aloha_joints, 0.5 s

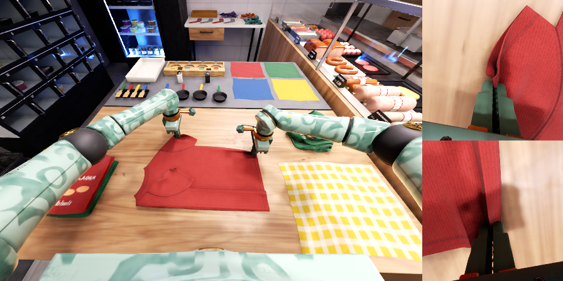R joints 80 36 -96 89 -131 87 -58, 504 -193 817, 1 0 -100, 100 -3 1, 4. L joints 71 17 -70 56 93 -101 -24, 600 164 824, 2 0 -100, -100 1 -2, 3. Torso joints 321. Base. Head 0 52. Camera 149 0 1351, 62 0 -78, 0 -100 0
[1.243, 0.303, -1.229, 0.977, 1.629, -1.755, -0.416, 0.03, 1.388, 0.637, -1.672, 1.558, -2.286, 1.516, -1.010, 0.03, 0.321, 0.000, 0.000, 0.000, 0.002, 0.901]

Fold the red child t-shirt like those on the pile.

[1.265, 0.471, -1.239, 1.369, 1.705, -1.874, -0.156, 0.02, 1.412, 0.699, -1.668, 1.693, -2.329, 1.524, -0.941, 0.01, 0.322, 0.000, 0.000, 0.000, 0.005, 0.901]
